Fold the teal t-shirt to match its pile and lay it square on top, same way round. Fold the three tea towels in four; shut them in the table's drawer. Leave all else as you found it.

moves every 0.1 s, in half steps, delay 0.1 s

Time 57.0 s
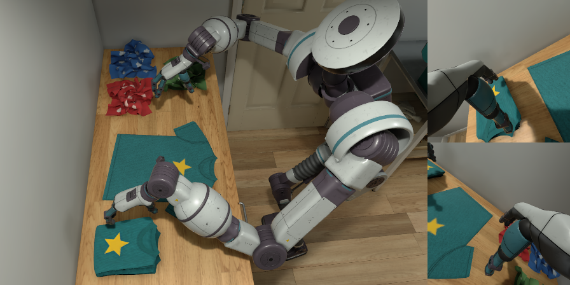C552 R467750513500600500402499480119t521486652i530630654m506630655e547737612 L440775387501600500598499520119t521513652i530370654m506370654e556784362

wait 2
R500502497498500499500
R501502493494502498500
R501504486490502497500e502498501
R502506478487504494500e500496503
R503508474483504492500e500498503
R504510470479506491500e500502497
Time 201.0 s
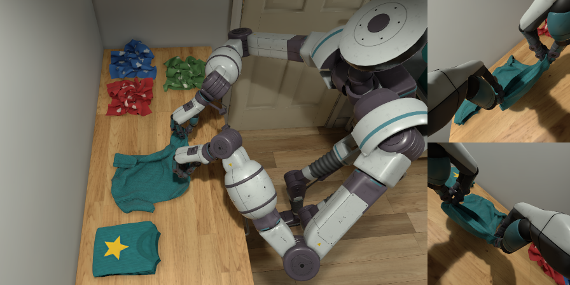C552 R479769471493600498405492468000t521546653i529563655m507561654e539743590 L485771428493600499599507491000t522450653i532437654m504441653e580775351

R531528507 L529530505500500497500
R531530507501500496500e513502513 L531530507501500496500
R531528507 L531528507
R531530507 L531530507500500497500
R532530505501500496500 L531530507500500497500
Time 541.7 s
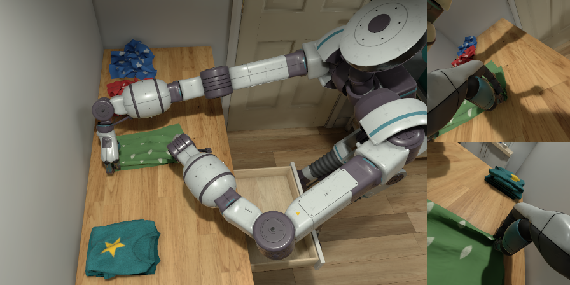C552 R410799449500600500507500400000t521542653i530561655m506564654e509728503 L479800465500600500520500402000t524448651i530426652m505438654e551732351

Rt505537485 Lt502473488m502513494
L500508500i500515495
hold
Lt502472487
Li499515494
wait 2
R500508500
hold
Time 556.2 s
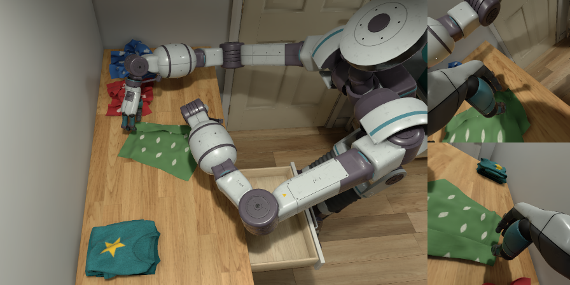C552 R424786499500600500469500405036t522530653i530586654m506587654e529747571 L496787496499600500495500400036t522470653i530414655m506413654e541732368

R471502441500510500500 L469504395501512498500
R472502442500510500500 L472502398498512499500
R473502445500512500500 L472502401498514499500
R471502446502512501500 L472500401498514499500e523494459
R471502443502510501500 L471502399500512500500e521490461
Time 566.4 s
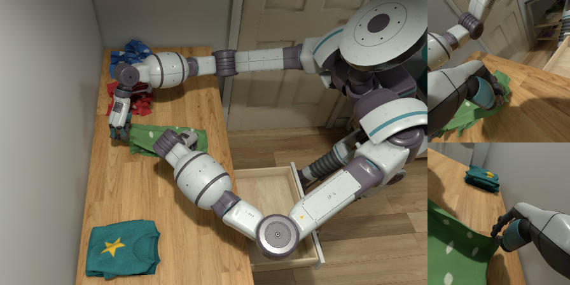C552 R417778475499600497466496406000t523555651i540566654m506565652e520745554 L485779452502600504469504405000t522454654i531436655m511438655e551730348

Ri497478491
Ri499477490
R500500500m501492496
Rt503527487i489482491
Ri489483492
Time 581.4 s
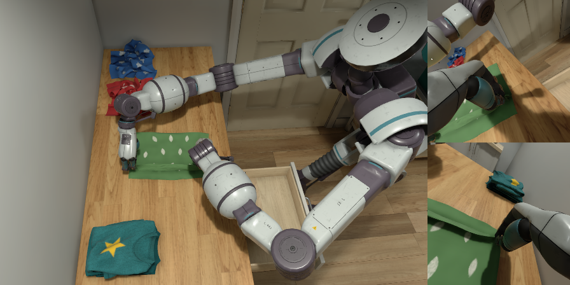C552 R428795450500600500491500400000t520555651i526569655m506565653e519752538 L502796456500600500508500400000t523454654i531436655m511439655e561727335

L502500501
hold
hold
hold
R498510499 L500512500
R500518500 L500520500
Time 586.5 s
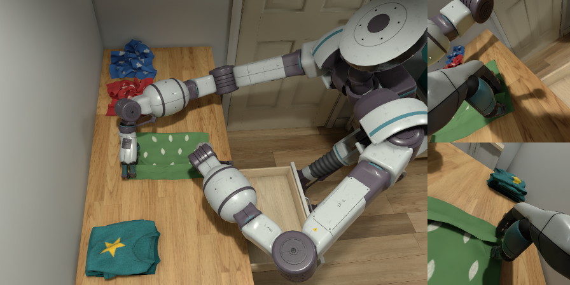C552 R428798448500600500491500400043t521526653i530589655m506590655e519753536 L502800455500600500508500400042t522473653i530411655m506411654e562729335

R500464500 L500464500
R500456500t500500501 L500456500i500499500
R504460508500504500500 L496460499500494500500
R510470529500516500500 L482472493500482500500
R516482547501526498500 L472482490500472500500e503480490
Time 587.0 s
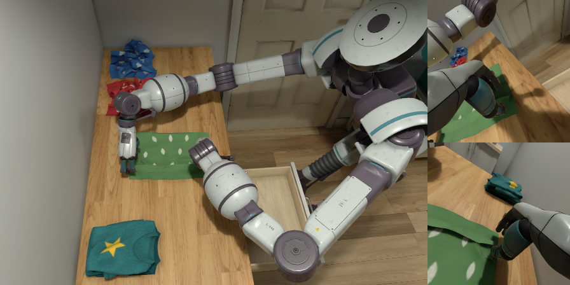C552 R428790449499600500489500401043t522526654i530589655m506590655e518751538 L501791454500600500511500401042t522473653i530411655m506411654e562726334

R522488556498530499500 L466486491500466500500e502478491
R523488554498530499500 L466484491500466500500
R523486554500530500500 L468486489500466500500
R524486553500530500500 L466486488500466500500
R523486554500530500500 L466484488499464502500
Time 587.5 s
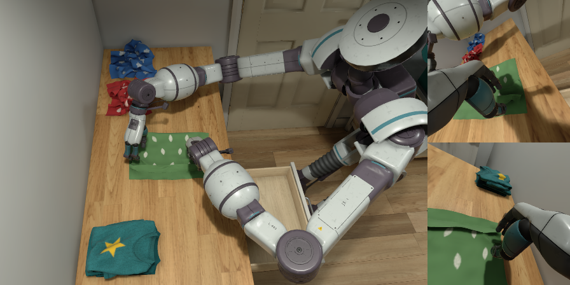C552 R434786463500600500463500407043t521526654i530589655m506590655e525755556 L493788451501600500539500408042t522473653i530411655m506411654e563721332

R520488555498530499500 L466484488499464502500
R520488555498530499500e530498562 L468486489499466502500
R525490551500530500500 L466492488500466500500e496492502
R533498545501532498500 L465500490499464502500
R541506538501534498500 L463508491499462502500
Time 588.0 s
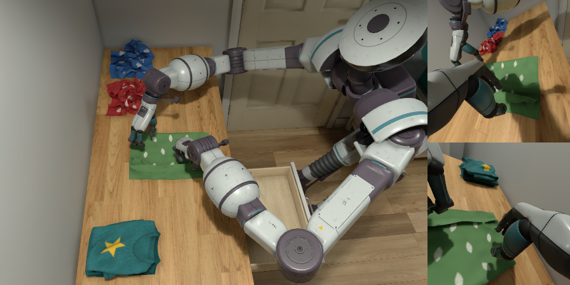C552 R440783477500600500440499420043t521526654i530589655m506590655e534756572 L484784448501600500566499425042t522473653i530411655m506411654e562719332

R544514535500534500500 L465512492500462503500
R545512534500534500500 L465512492502462501500
R544512535500534500500 L465512492500462500500
R544510535501534498500 L463512491499462502500e484510520
R545512534501534498500 L463514491499462502500
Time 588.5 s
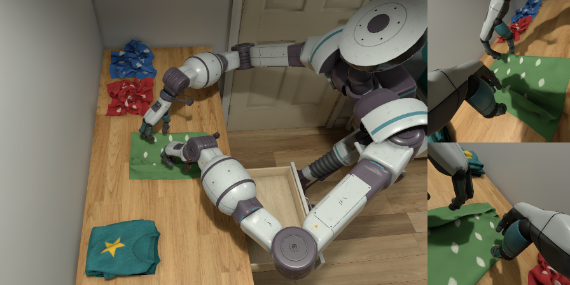C552 R451786486500600499418499443043t521526654i530589655m506590655e544758585 L475787446501600501587500451042t522473653i530411655m506411654e560723335

R545512534500534500500 L463512491499462502500
R545512534500534500500 L465512492499462502500
R537510530501528498500 L471510495499468502500
R522506518501516498500 L483508496497482500500
L494504498498494499500
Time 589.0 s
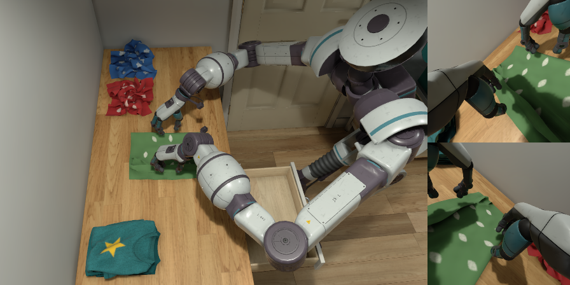C552 R461788494500600499406500467043t521526654i530589655m506590655e554761593 L466790444500600500598500480042t522473653i530411655m506411654e556726340

hold
hold
hold
hold
R499502502 L500500503
R499502502
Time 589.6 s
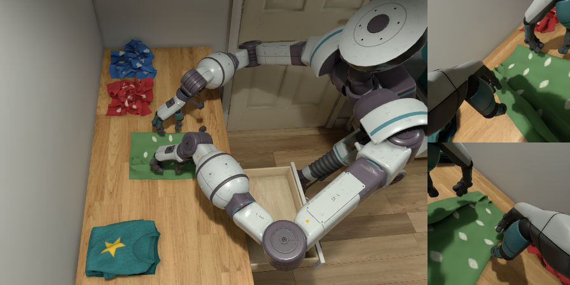C552 R462788494500600499405500468043t521526654i530589655m506590655e554761593 L466790444500600500598500481042t522473653i530411655m506411654e556727341

hold
hold
R502516501 L500518497502488501500
R502532501 L501534493502476501500
R502544501 L503546493500470500500e499528514
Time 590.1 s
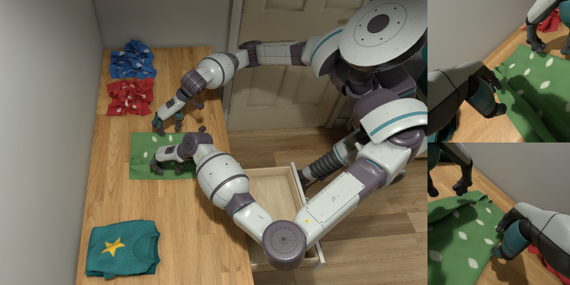C552 R462790495500600500405500468043t521526654i530589655m506590655e555761593 L466792444500600500599500486042t522473653i530411655m506411654e555727342

R499540502502500501500 L501538493499472502500e496520515
R500526503 L501526496499482502500
L503512497
hold
hold
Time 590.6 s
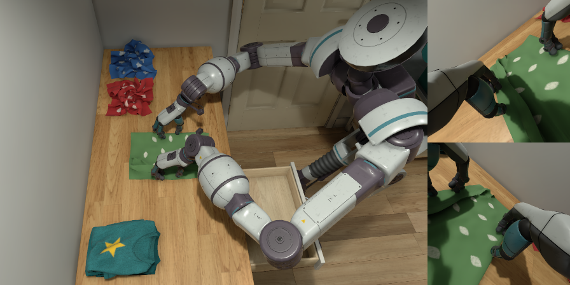C552 R461797495500600500405500468043t521526654i530589655m506590655e557763593 L466799443499600500600501502042t522473653i530411655m506411654e555733344

hold
R500504500 L499504502
R500506500 L499506502
R500506500 L500508500
R500506500 L500506500
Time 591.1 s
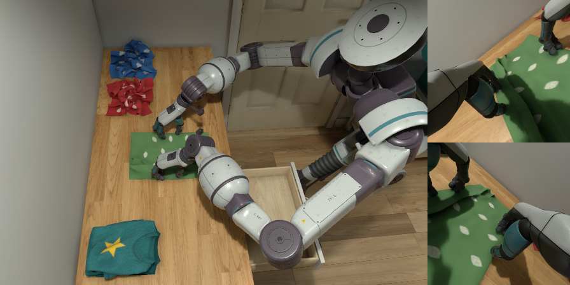C552 R462798495500600500405500468043t521526654i530589655m506590655e557764593 L466800443499600500600501502042t522473653i530411655m506411654e555733344

R500506500 L500508500
R500508500 L500508500
R500508500 L500508500
R500508500
Li499500500
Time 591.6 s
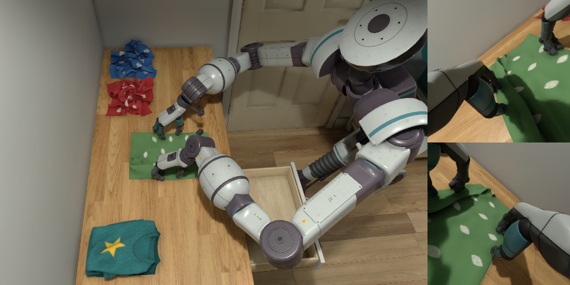C552 R462799495500600500405500468042t521527654i530589655m506590655e557764593 L466800443499600500600501502042t521473653i530411655m506411654e556734344

Rm500499500
Lm500499500
Rt500500499
hold
Ri501499500 Li500501500
hold
Rm501500500
Rt500500501i500498500m500498500 Lt500499500i501502500m500501500
Rt500504501i500495500m500495500 Lt500495500i501505500m500505500
Li500505500
R498508499t500505500i500495500m500495500 Li500505500m500505500
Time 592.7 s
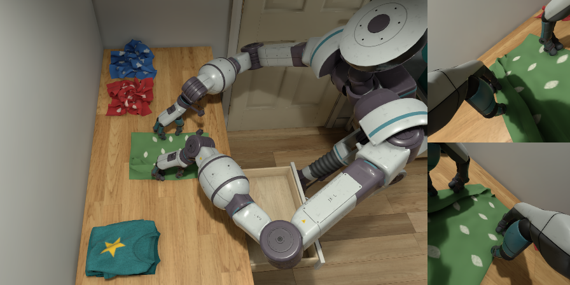C552 R462799495499600500405499468038t521528654i530587655m506586655e557764593 L466800443499600500600501502038t521472653i530414655m506413654e555734345

Rt500506500i500495500m500495500 Lt500495500i500505500m500505500
Rt500506500i500495500m500495500 Lt500495500i500506500m500505500
R500508500t500506500i500495500m500495500 Lt500495500i500506500m500505500
Rt500506500i500494500m500495500 Lt500494500i500506500m500505500
Rt500506500i500494500m500495500 Lt500494500i500506500m500505500
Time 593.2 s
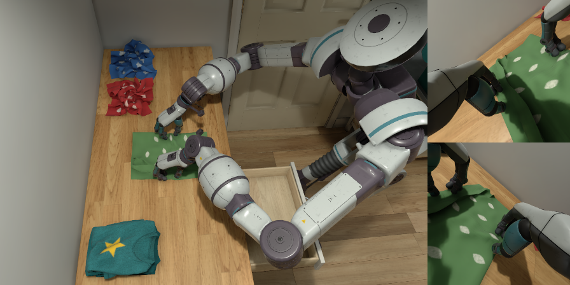C552 R462799495499600500405499468026t521534654i530582655m506579655e557764593 L466800443499600500600501502028t521469654i530420655m506420654e555734345

Rt500507500i500493500m500494500 Lt500493499i500506499m500505500
R499508502t500507499i500493499m500494499 Lt501492499i500507499m500505500
Rt500508499i500497499m500494500 L498508499i500506499m500505500
R499508502t500508499m500495500 Lt500494500i500505500m500505500
Rt500502499m500495500 Lt500495500i500504500m500505500
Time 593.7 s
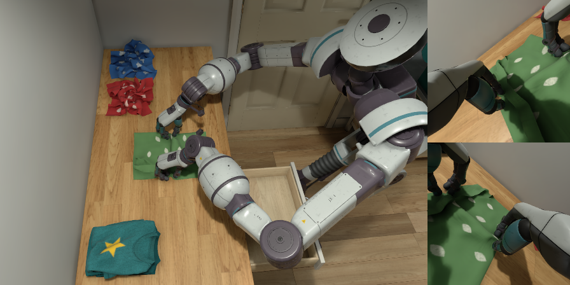C552 R462799495499600500405499468012t522540654i530574655m506571655e557764593 L466800443499600500600501502013t521462653i530429654m506428654e555734345

Rm500494499 Lt500494500i500504500m500505500
Rm500494499 Lt500493499i500505500m500505500
Rm500495500 Lt500492499i500505500m500505500
Rm500495500 Lt500492500i500506500m500505500
R500508500t500507498i500497499m500498499 Lt500494500i500505499m500504500
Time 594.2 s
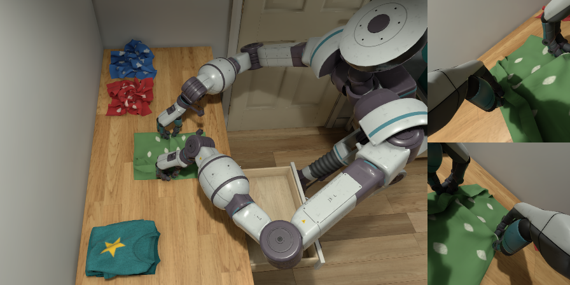C552 R462799495499600500405499468008t522541653i530574654m506565655e557764593 L466800443499600500600501502000t521456653i530434655m506436655e555734345

Rt501521493i500488496m501495496 Lt500494500
Rt503533487i499481492m501491494 Lt500492499
Rt503532486i499482492m501489494 Lt500495499
Ri499485494 Lt502484494i499511496m500505497
R499508502t504528488 Lt504471488i498519492m501509495
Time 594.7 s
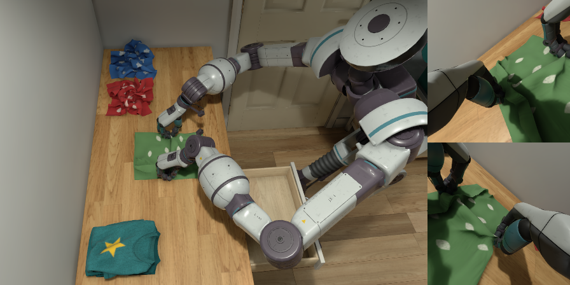C552 R462799495499600500405499468000t522548651i529568652m506564654e557764593 L466800443499600500600501502000t521451654i531437655m506439655e555734345

Lt505463482i498525488m501512493
Rt504529488 Lt506466484
Rt504529487i500484493 L501508498i498523489
Rm501488494 Lm503510495
Rt504529487 L500510497
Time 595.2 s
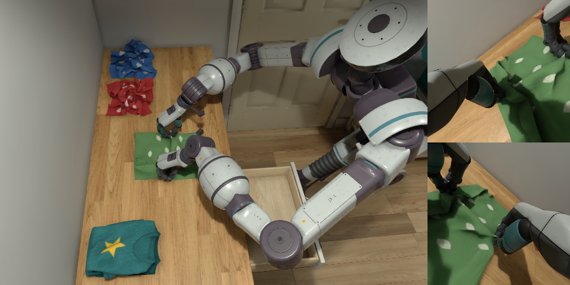C552 R462799495499600500405499468000t522549651i528568652m506564654e557764593 L466800443499600500600501502000t518447652i530439654m504441653e555734345

hold
Rm501487494
L501508498
hold
hold
hold
L500510500
hold
hold
L501508498
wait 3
R500492503 L500494497
R499478504 L500478497
R497466503 L500464497
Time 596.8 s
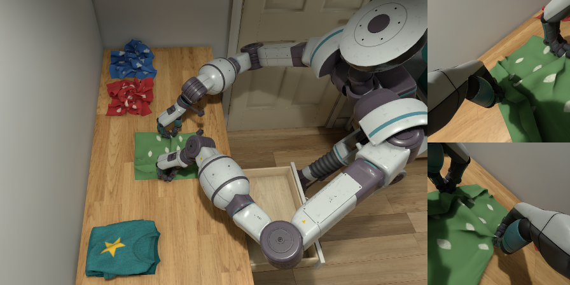C552 R462798495499600500405500468000t522549652i528568652m507564654e557764593 L466800443499600500600501502000t518447652i530439654m504441654e556734344

R499460502t504530487 L501460498
R500458503 L501458498e495474496
R499460504i501483493m500496498 L501458498
R499462502i501482493 L501460498
R499464502 L501466498t503502501i500496500m502494501
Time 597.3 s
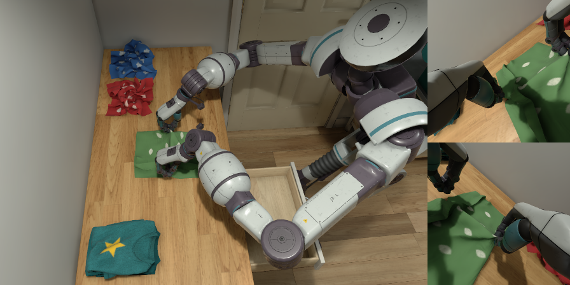C552 R461789496499600500405500468000t522551651i529568653m507554650e555761594 L466790442499600500600501502000t518447652i530439654m504441654e555729343

R499474502t503528487m500497499 L498476499
Rt503528487
Ri498481492 L500502500t503493497i500505498m501501499
Rm500496498 Lt503490496i500508497m500503498
Lt502493498i500505499m500502499
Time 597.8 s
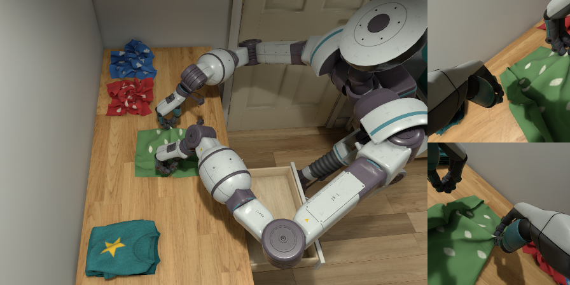C552 R461784496500600500405500468000t522552651i530569653m507554650e554759594 L466785442499600500600501502000t520448653i530435655m506436654e555727343

Rt504529487 Lt501498500i499502500m500501500
Ri500480492 Lt501499500i499501500
Lt501500500i500500499m501500500
Lt501501500m501500500
Rt504530486i499479491 Lt501500500m500500499
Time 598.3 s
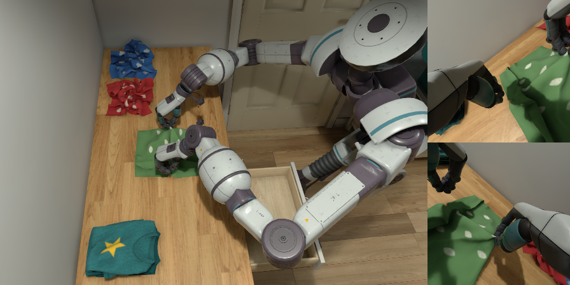C552 R461784496500600500405500468000t522552652i529569654m506553650e554759594 L466785442499600500600501502000t519448653i530435655m506436654e555727342

Lt501498499i500502500
Lm499501500
Ri503479491 Lm500501500
Lt501498499
hold
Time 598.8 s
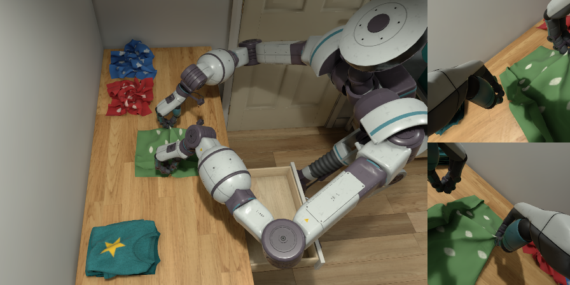C552 R461784496500600500405500468000t520552652i526569654m506553650e554759594 L466785442499600500600501502000t520448653i531435655m506436654e555727342

hold
L501500506500504500500
L501500511500506500500t501503500i500496500m500496500
L500500516500508500500t501517502i501482502m499482503
L500502516500508500500t501526502i501474502m500470501
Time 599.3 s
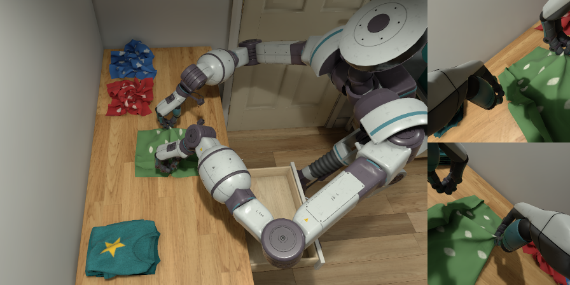C552 R461784496500600500405500468000t521552652i528569654m506553650e554759594 L467785443499600500600501499000t520450652i531434655m506434654e555727343

L500502516500508500500t500529500i499476500m500477500
L502502514500508500500i499482498m501485498
L500500513500508500500t500510499i499490498m500492499e493492505
L499500514500508500500
L500500516501506498500t501501500i499499500
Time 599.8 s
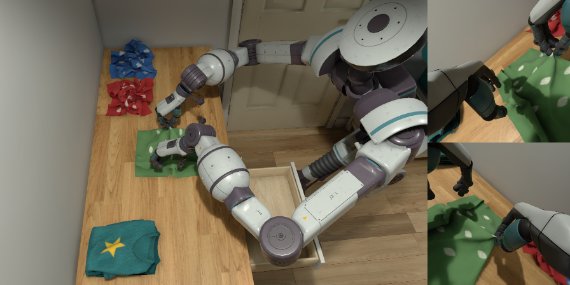C552 R461784496500600500405500468000t521552652i528569654m506553650e554759594 L467785447499600500600501492057t520481653i531403655m506404654e553726344

L500500516501508498500
L502500514500508500500
L500500513500508500500
L502502514500508500500
L500502513500506500500
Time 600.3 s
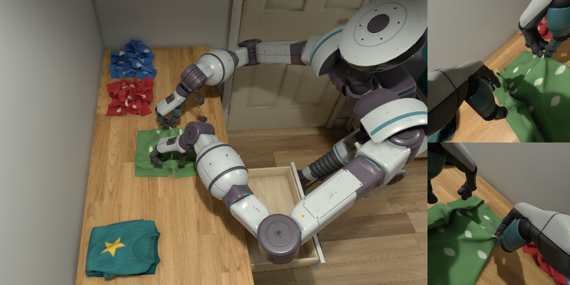C552 R461784496500600500405500468000t521552652i528569654m506553650e554759594 L467786451500600500599500485059t521482653i530402655m506403654e552726346

L500514510500504500500
L499524504
L500532500
L500532500e502510501
L500532500
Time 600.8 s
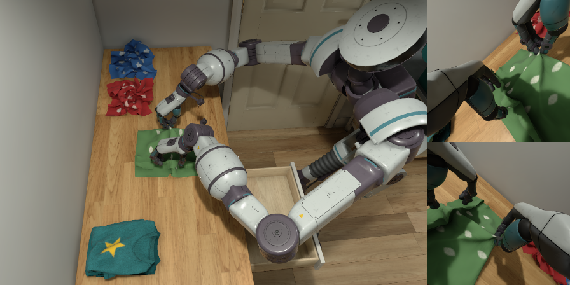C552 R461784496500600500405500468000t521552652i528569654m506553650e554759594 L467791452500600500598500482059t521482653i530402655m506403654e552728347

L500530500
L500532500
L500530500
L500520500
hold
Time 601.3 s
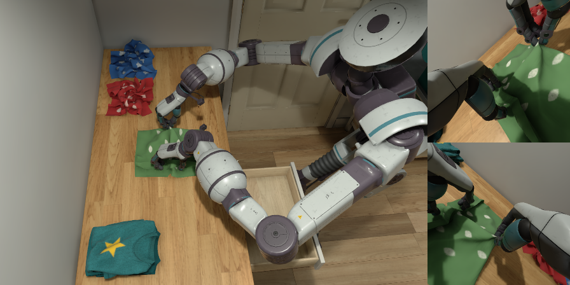C552 R461784496500600500405500468000t521552652i528569654m506553650e554759594 L467798452500600500598500482059t521482653i530402655m506403654e553732348

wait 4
L500502500
L500504500
L500506500i500501499
L500506500
L500506500
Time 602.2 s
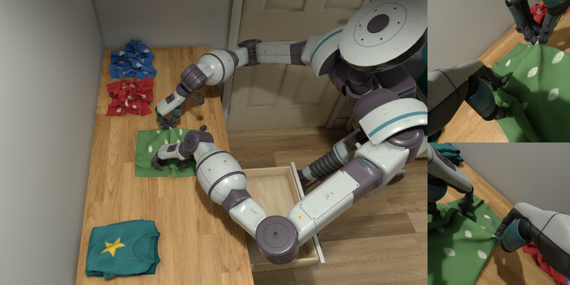C552 R461784496500600500405500468000t521552652i528569654m506553650e554759594 L467799452500600500598500482059t521482653i530403655m506403654e553733348

L500504500
hold
L500504500i500499501
L500504500
L500504500
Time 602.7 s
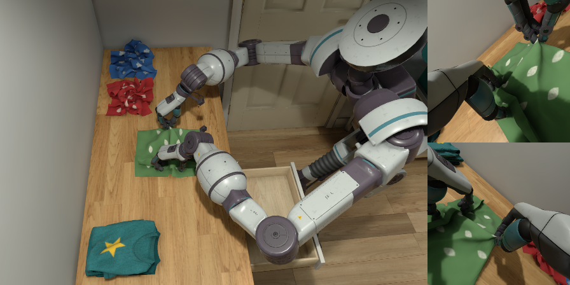C552 R461784496500600500405500468000t521552652i528569654m506553650e554759594 L467800452500600500598500482058t521482653i530404654m506403654e553733348

hold
Li501498500
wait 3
L500504500500500500500
L503506500501500506500
L503506500501500508500i500498501
L503508500t500499500
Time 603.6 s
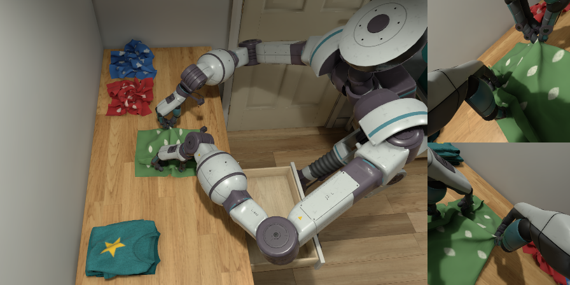C552 R461784496500600500405500468000t521552652i528569654m506553650e554759594 L467800452498600500598502483059t521482653i530403654m506403654e554734347

L500510500500500503500i499501500
hold
L498508499t501499501
hold
hold
hold
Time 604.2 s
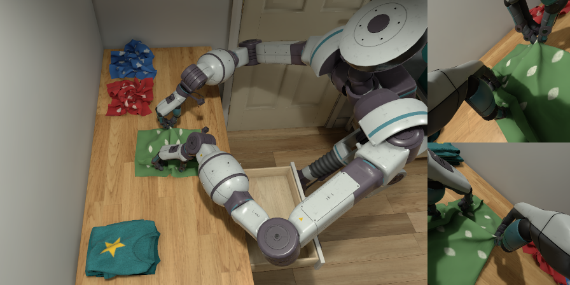C552 R461784496500600500405500468000t521552652i528569654m506553650e554759594 L467800453496600501598504482059t521482654i530403655m506403654e554735347

Lt501496500i500503500m500503500
Lt501495500i500505500m500505500
Li500505500
Lt500495500i500506500m500505500
Lt500495500i500506500m500505500
L500508500t500495500i500506500m500505500
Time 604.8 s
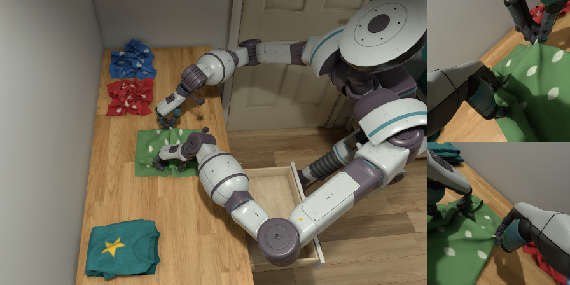C552 R462784496500600500405500468000t521552652i528569654m506553650e554759594 L467800452496600501598504482050t521480654i530409655m506409654e554735347

Lt500494500i500506500m500505500
Lt501494500i500506500m500505500
Lt501494500i500506500m500505500
Lt501493499i500506499m500505500
Lt501493499i500506499m500505500
